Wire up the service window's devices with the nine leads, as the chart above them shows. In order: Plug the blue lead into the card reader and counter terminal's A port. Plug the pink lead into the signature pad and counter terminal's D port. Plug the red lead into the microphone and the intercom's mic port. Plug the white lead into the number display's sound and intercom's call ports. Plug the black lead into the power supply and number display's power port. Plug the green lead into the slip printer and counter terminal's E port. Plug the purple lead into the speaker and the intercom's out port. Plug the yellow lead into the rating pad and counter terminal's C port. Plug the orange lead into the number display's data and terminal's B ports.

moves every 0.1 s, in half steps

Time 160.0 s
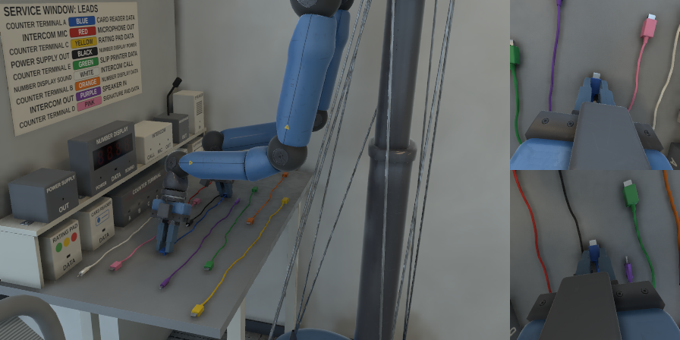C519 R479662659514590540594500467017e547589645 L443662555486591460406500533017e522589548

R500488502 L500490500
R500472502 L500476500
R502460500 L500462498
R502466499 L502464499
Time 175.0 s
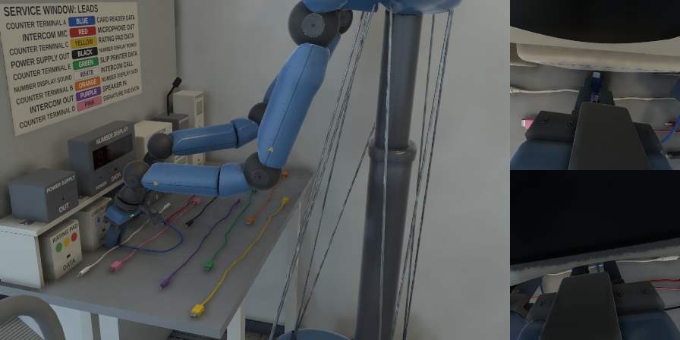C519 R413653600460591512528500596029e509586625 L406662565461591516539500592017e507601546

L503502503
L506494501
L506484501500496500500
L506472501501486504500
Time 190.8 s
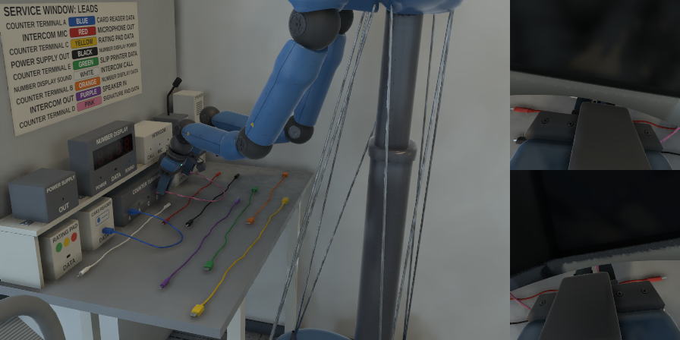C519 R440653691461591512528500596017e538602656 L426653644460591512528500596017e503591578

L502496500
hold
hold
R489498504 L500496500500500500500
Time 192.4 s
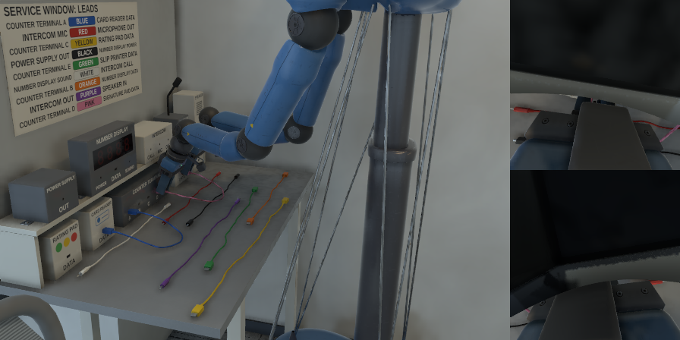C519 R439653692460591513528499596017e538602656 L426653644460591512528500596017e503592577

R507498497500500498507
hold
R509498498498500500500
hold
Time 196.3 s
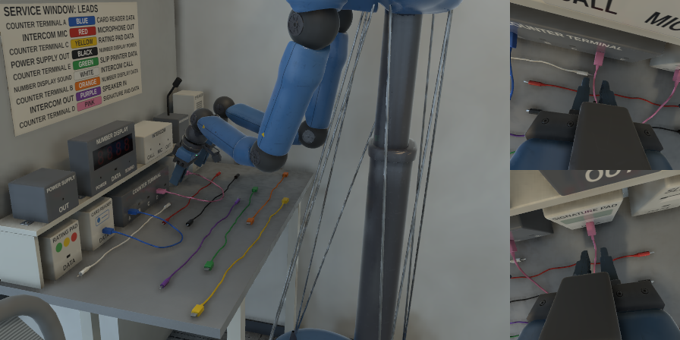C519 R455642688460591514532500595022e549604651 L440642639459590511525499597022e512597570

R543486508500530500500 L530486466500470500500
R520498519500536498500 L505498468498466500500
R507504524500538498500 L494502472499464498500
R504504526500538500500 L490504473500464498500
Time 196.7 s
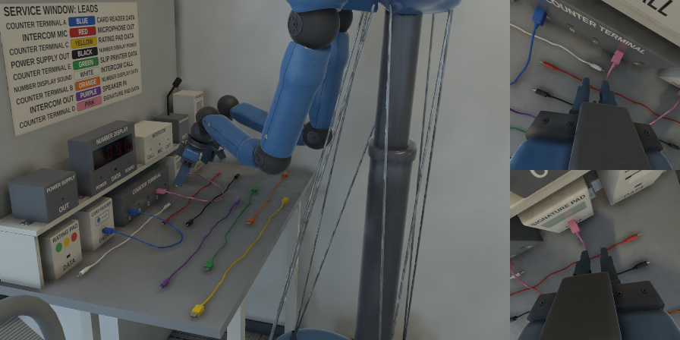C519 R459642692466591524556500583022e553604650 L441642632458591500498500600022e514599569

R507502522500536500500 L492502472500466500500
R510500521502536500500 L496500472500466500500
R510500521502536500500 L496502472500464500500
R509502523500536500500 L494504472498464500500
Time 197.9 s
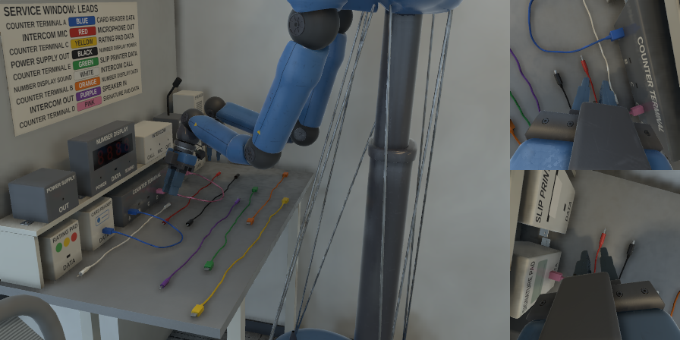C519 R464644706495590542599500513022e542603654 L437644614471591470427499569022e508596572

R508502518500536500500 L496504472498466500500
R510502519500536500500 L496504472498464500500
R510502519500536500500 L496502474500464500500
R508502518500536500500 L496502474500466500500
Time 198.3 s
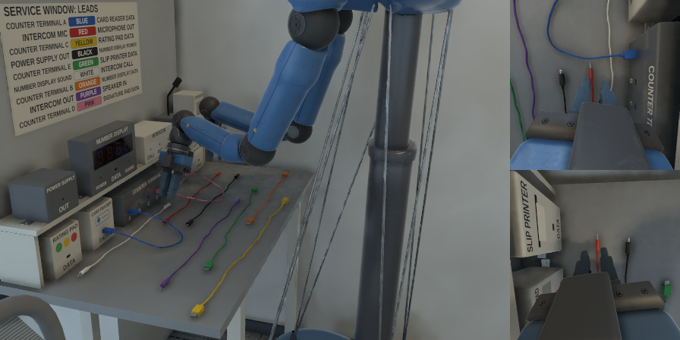C519 R466644710506590542599500485022e537601656 L436645608480591463411500546022e505594573

R509504516500534500500 L497506477500468500500
R507514514500528500500 L498512481500474500500
R506520510500520500500 L497520485500482500500
R503514505 L499514494500490500500
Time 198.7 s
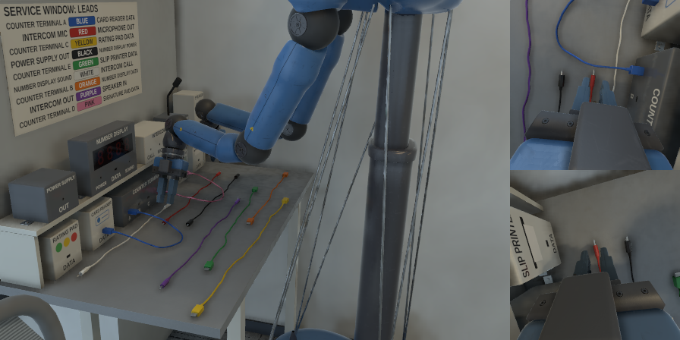C519 R468647713514590540594500467022e533600658 L436648604487591460405500530022e502593573

R502504500500502500500
hold
hold
R498522500500496500500 L502524499
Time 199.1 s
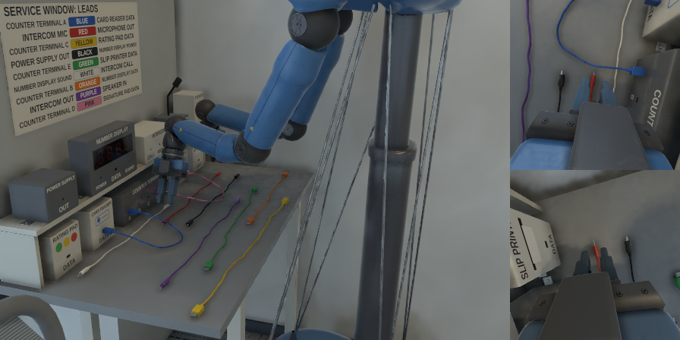C519 R468648713514590540594500467022e533600658 L436648604487591460404500530022e502593573

R498546500500494500500 L502546499500498500500
R500556500500494500500 L502554500500496500500
R500552500 L500550502
R500538500 L500538500
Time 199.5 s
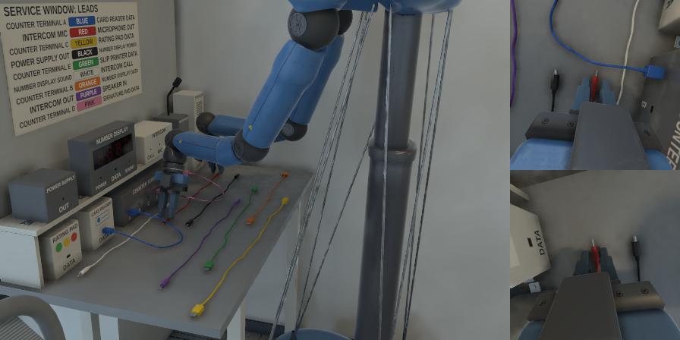C519 R468660713513590541595499470022e533600658 L436660604488590459404500528022e501592574

R500522500 L500522500502500500500
R500510500 L500510500
R500502498500498500500
hold
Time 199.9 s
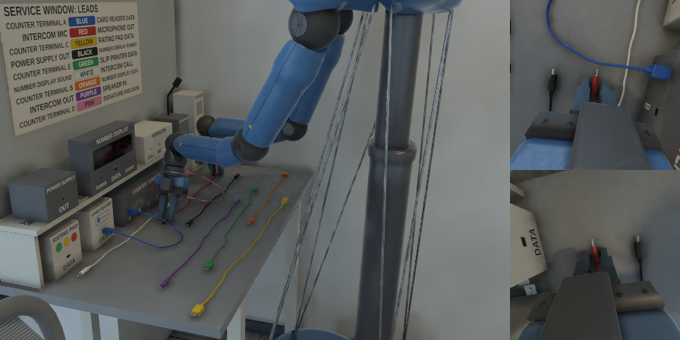C519 R468662713513590541596500471022e533600658 L436662604488591460404500528022e500592574

R500502500500500500478 L500502500500500500478
hold
hold
hold
hold
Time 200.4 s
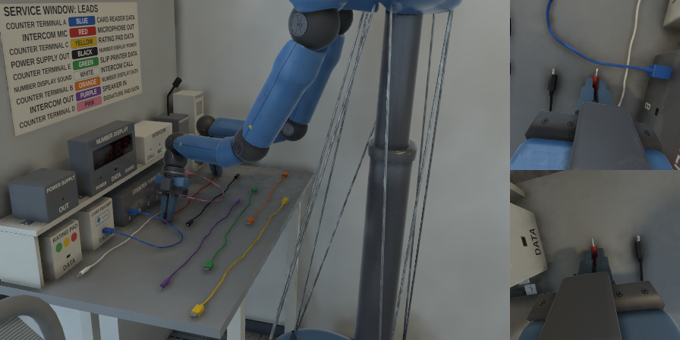C519 R467662713513590541596500471010e533600658 L436662604488591460404500528010e500592574

hold
R500500500 L500500498
R500490500 L500492498
R500478500 L500480500
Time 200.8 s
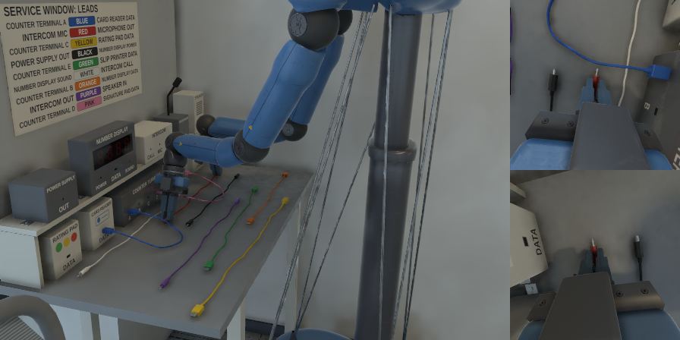C519 R467660713513590541596500471010e533600658 L436661604488591460404500528010e501592574

R500466500 L500464500
R502460500 L500458500
R502472500 L500474498
R500490500 L500492498
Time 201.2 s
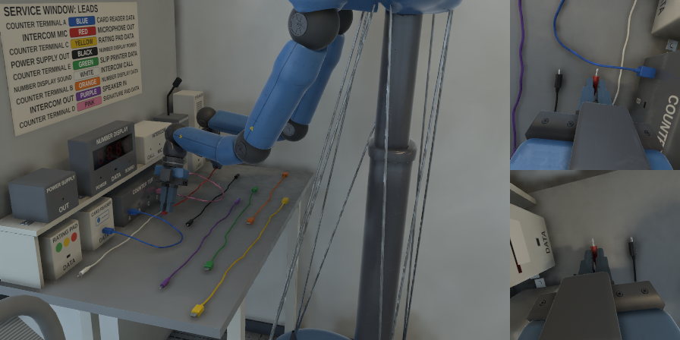C519 R468654713513590541596500471009e534600658 L436654604488591460404500528010e501593573

hold
hold
hold
hold
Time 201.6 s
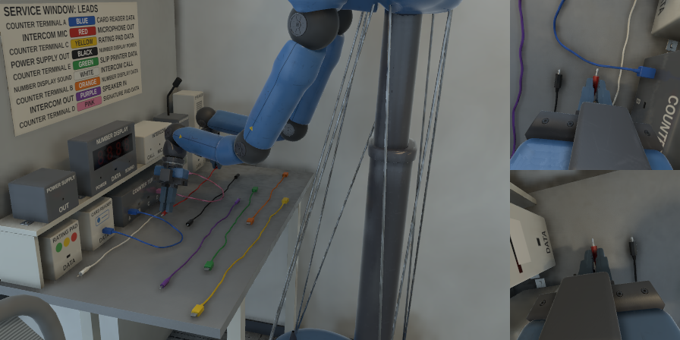C519 R467654713513590541596500471009e534600658 L436654604488591460404500528010e501593573

R500488498 L528494496
R499476494 L556488490
R498466489 L582486484
R498460489500498500500 L594482483500502500500
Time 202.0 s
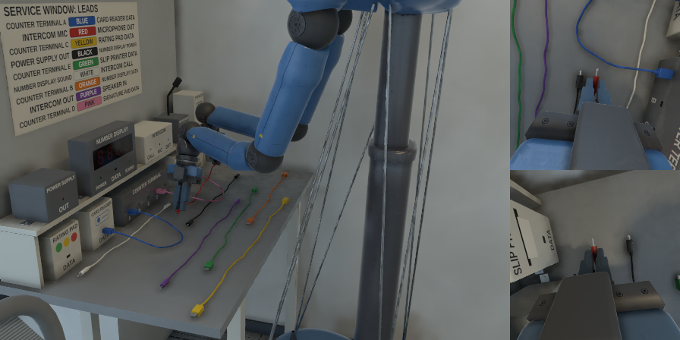C519 R467649712513590541596500471009e534600658 L450652602488591460404499528010e510597568

R496454489500490500500 L592476491505512505500
R495454487500482500500 L579470504510524510500
R495460487500474500500 L550468516506532508500
R497468487498468500500 L523468526501534502500
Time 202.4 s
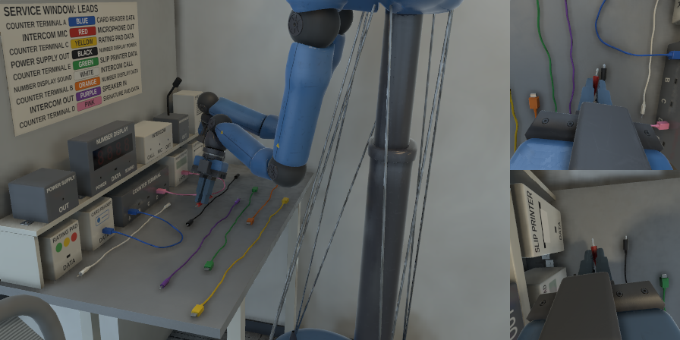C519 R466639709506590542599500487009e535601656 L464645603476592468411492546010e523603558

R496472489498464500500 L509468533500536502500
R494474490500462500500 L504468534498538501500
R494474488500462500500 L505466532498538501500
R497472485500464500500 L507466530498536501500
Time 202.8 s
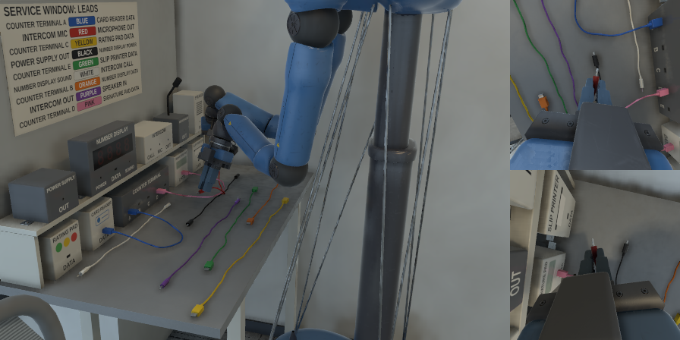C519 R465633706494591542599500515009e540602655 L465638611467591475428492569010e525603558

R497470485500464500500 L507466530496536501500
R497472487500462500500 L507466532496536501500
R494472488500462500500 L506466534498536500500
R495472487500464500500 L506468534498536500500
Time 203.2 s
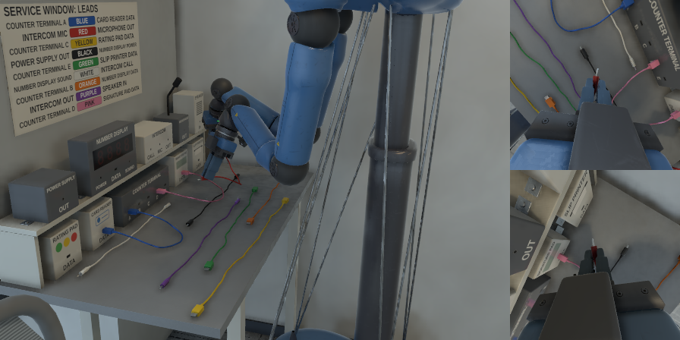C519 R464627703482591538590500543009e543603654 L466630618460590483449494586010e525603560

R497474485500464500500 L507468532496536499500
R497472485500462500500 L507466530496536501500
R497472487500462500500 L509466533498536501500
R497472487500464500500 L506466534498534500500
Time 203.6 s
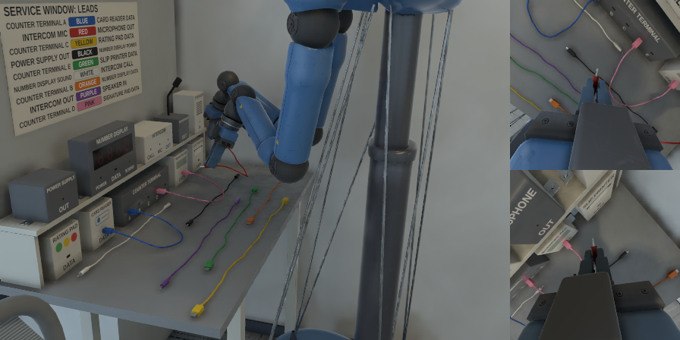C519 R463621700472591532575500567009e545603653 L468623625457590492475496597010e525602562

R497472485500464500500 L500466535498534500500
R497472485500464500500 L498468536498536500500
R497472485500464500500 L498468536498536500500
R497472485500462500500 L498466534498536500500
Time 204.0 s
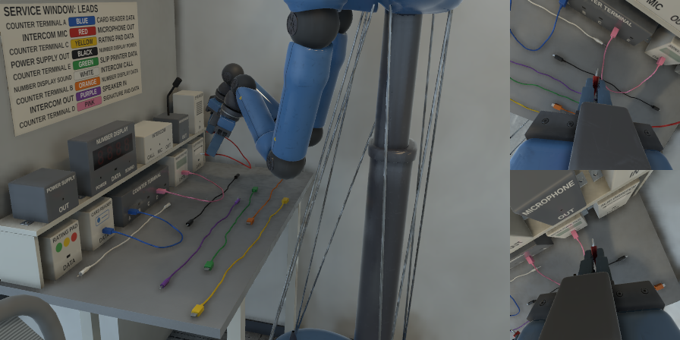C519 R463615697464591523553500585009e545603654 L468616633456590502502498600010e523601567

R497472485500462500500 L500466535498538500500
R495474485499464498500 L498468536500536500500
R486484491499472498500 L473474537499528498500
R478494497500480500500 L442482536499520498500
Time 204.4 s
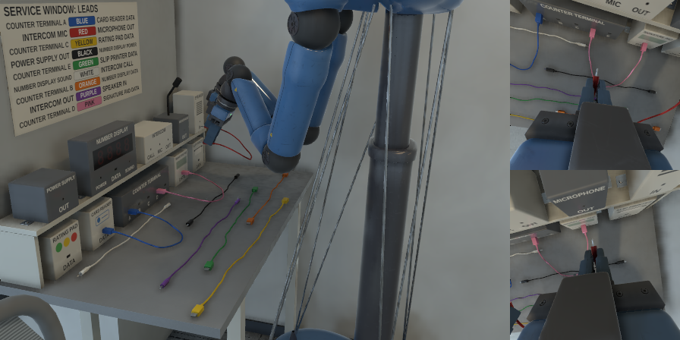C519 R461610694461591513531500595009e542603656 L464610641459590512525499597010e520599572

R472504504500488500500 L416494534
R470512507 L403504531500502500500
R465516508 L403516527
R465516510 L415524523
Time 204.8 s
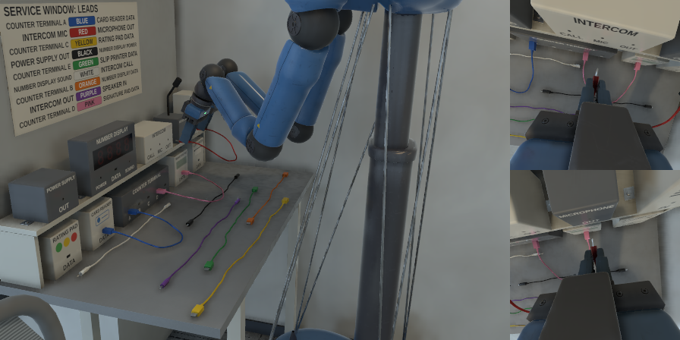C519 R453613696461591512528500596009e538602658 L444612647460591512528500596010e509593580

R469512509 L436522518
R473508508 L456514512
R478506505 L471510510
R483502504 L480506506
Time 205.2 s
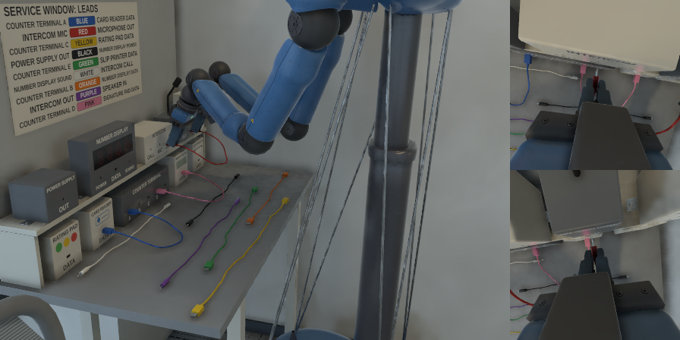C519 R448615697460591512528500596009e534600660 L434615650460591512528499596010e504589583

R491500502 L489502502
R498500500
hold
hold
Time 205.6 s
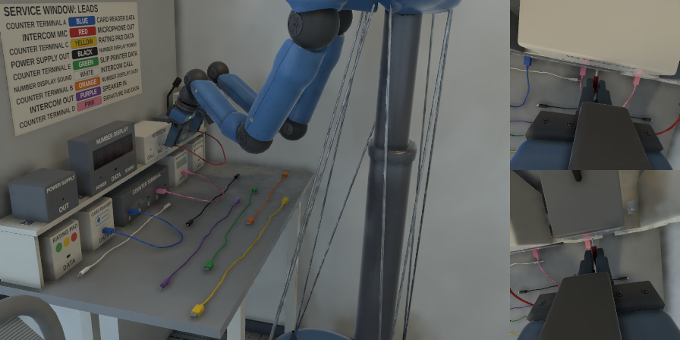C519 R447615697460591512528500596009e533600660 L433615650459591513528499596010e503589583

hold
R498500501 L498500501
R493500503 L493500504
R491500504 L491498504
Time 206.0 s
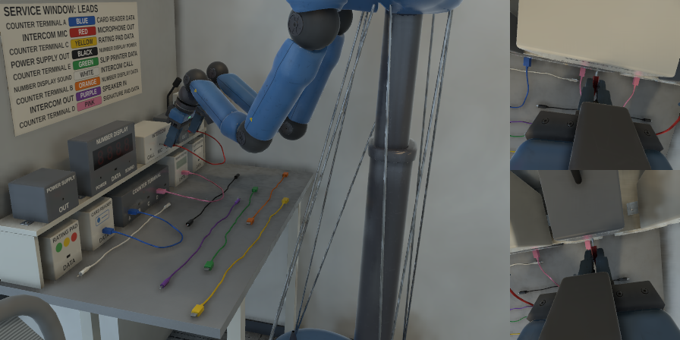C519 R446615698460591512528500596009e533600660 L432615651459591512528499596010e502588584

R491498504 L491498502
R489498504 L489500504
R487498503 L485498503
R489498504 L487496503
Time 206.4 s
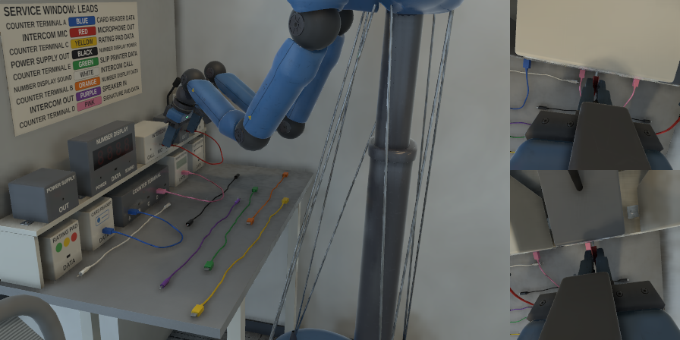C519 R445615698461591512528500596009e531599661 L431615652460591512528499596010e501587585

hold
hold
hold
R489500504 L489498504
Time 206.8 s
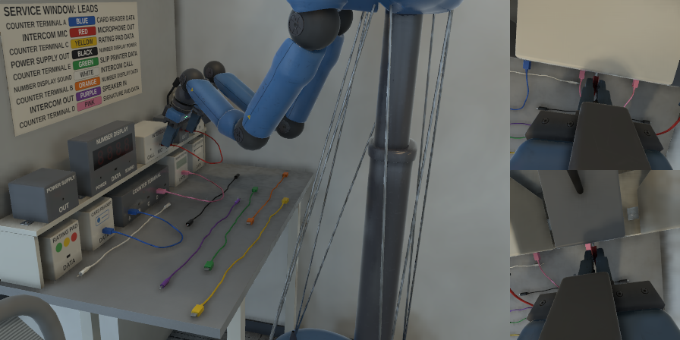C519 R444615699461591512528500596009e531599661 L430615652460591512528499596010e501587585

R480500506 L480498506500500502500
R472500508 L472498508
R467500511501500504500 L467498509
L467498509
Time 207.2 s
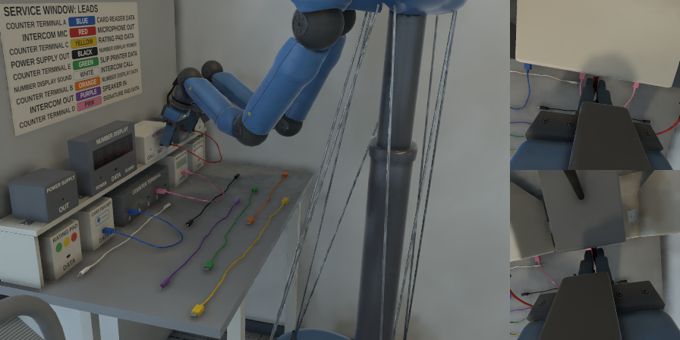C519 R442615699462592511528500596009e528598662 L429615652462592511528500596010e499585587

L472500508
R489500504 L487500505
R500500500 L498500500
R502500500 L500500500
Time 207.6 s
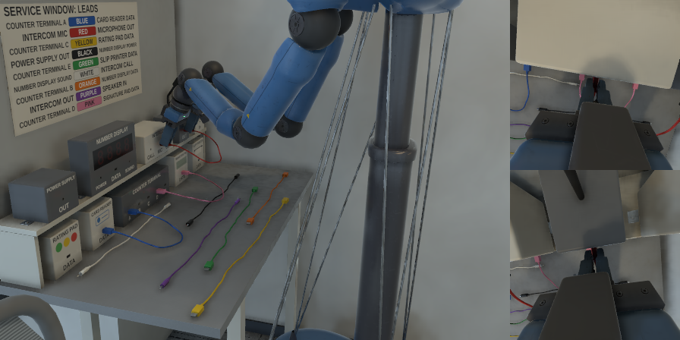C519 R442615699460591512528500596009e529598662 L429615652460591512528500596010e500586586

R500500500
L498500500
hold
R498500500500500500513 L498498500500500500512
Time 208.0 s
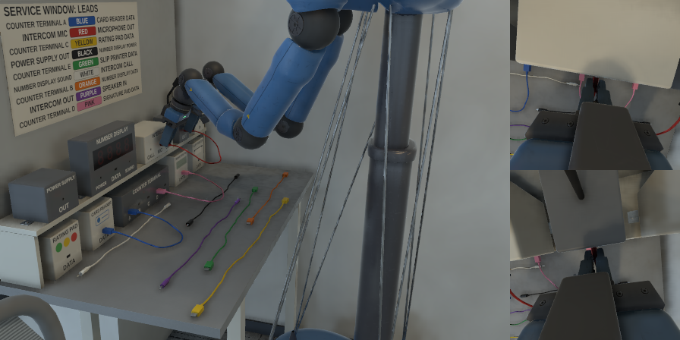C519 R442615699460591512528500596009e530599661 L429615652460591512528500596010e500586585

hold
hold
hold
hold
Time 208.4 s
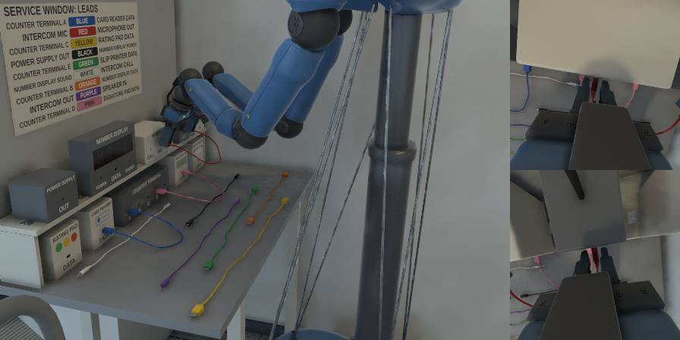C519 R442615699460591512528500596022e530599661 L429615652460591512528500596022e500586585

hold
hold
hold
L500500500500500500478
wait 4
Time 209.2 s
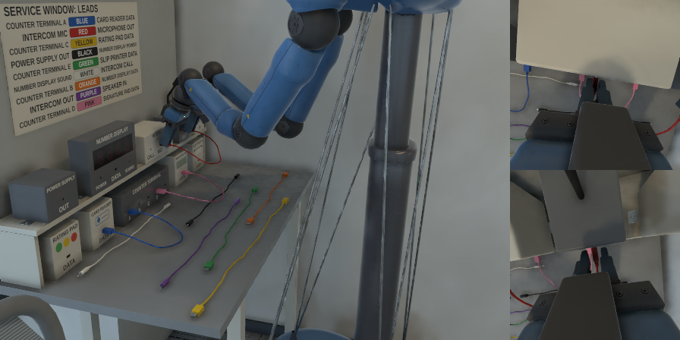C519 R442615699460591512528500596022e530599661 L429615652460591512528500596010e500586585

hold
L498500500
L493500503
L485500505
L476500507
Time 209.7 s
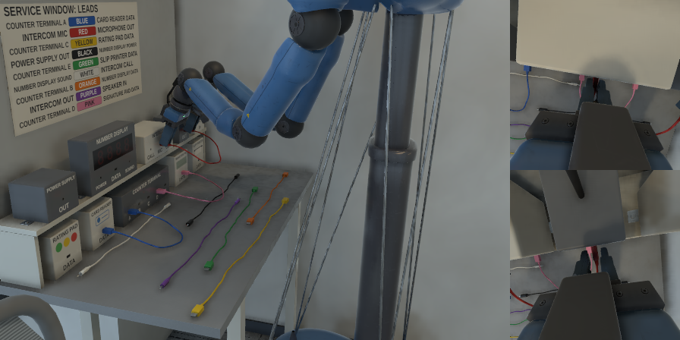C519 R443615699460591512528500596022e530599661 L428615652460591512528500596010e499585586

L474500506
hold
L487498503
L500498500
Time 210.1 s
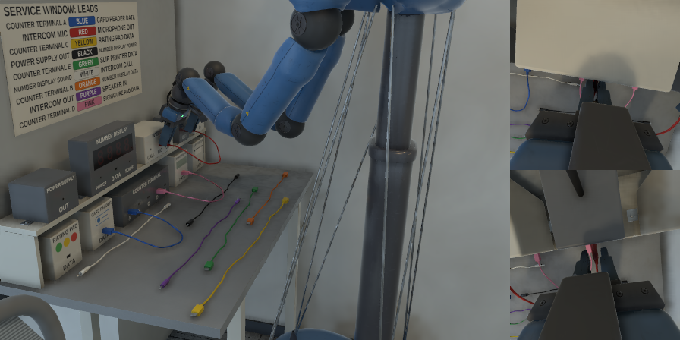C519 R443615699460591512528500596022e530599661 L428615652461592511528500596010e498585587

L507498497
L507498497
hold
hold
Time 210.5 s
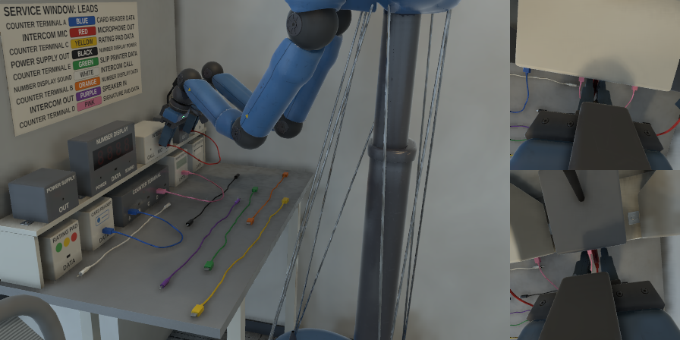C519 R442616699460591512528500596022e530599661 L428615652460591512528500596010e500586586

L504498499500500500512
hold
hold
hold
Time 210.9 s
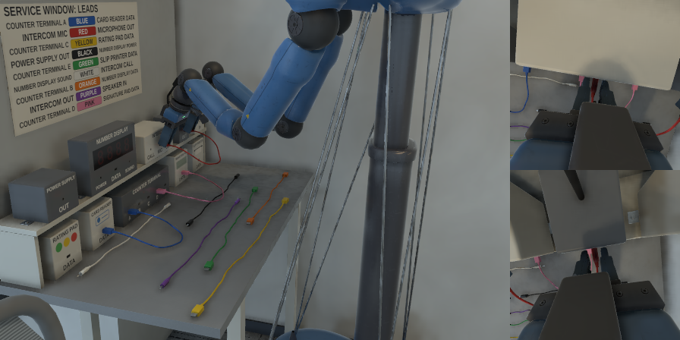C519 R442615699460591512528500596022e530599661 L428615652459591512528500596022e500586585

hold
hold
hold
hold
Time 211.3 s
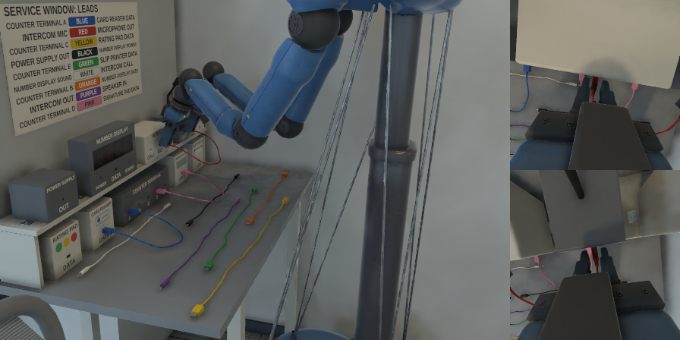C519 R442615699460591512528500596022e530599661 L429615652460591512528500596022e500586585

hold
hold
R520478494 L520478494
R542458487 L538458488
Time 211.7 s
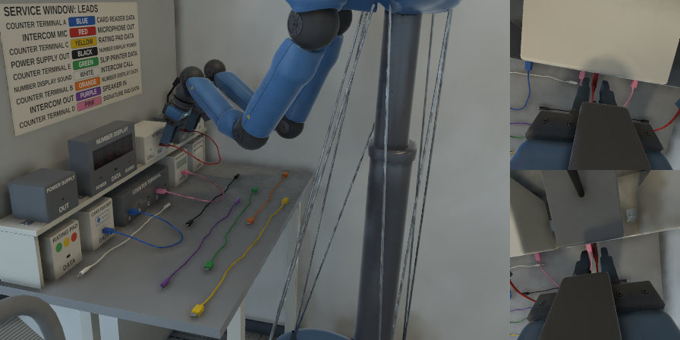C519 R445612698460591512528500596022e531599661 L431612652460591512528499596022e501587585

R570458479 L546460486
R590470474 L547470484
R599478470501502502500 L543478481500498500500
R598484465501506504500 L536484476500494500500
